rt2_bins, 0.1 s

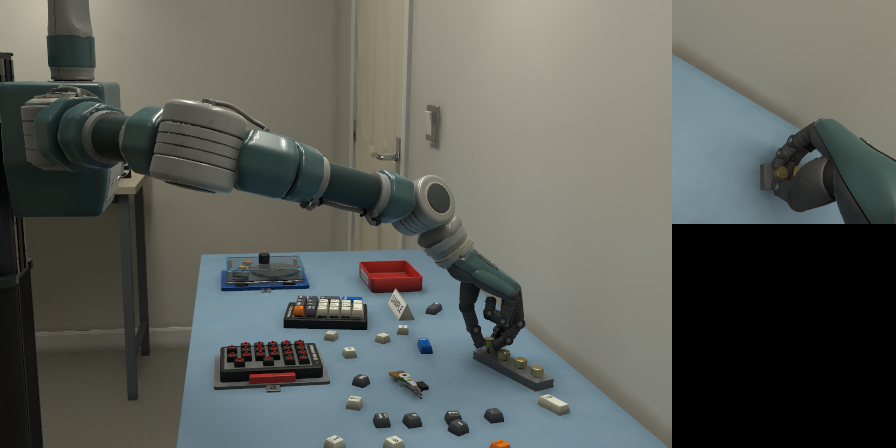R 668 -342 883, 0 0 -100, 99 -15 0, 7, tips 14 35 124, 24 57 125, 6 58 125, -10 43 56, -22 42 51. Base. Camera 297 -1285 1246, 15 97 -20, 99 -15 1

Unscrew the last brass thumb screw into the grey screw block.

0 128 128 127 128 128 128 255 128 128 128 128 128 128 128 128 128 128 128 128 128 128 128 128 128 128
